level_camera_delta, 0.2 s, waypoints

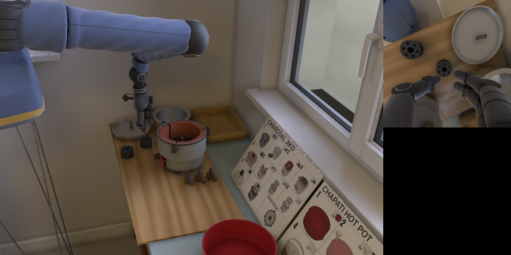R -202 962 1702, 6 99 12, 20 -13 97, 28, tips 0 -25 176, 15 25 178, -15 25 179. Camera 1847, 0 50 87, 100 -1 0

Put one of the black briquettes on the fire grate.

R498526500486500506501t500500500i500500500m500501500
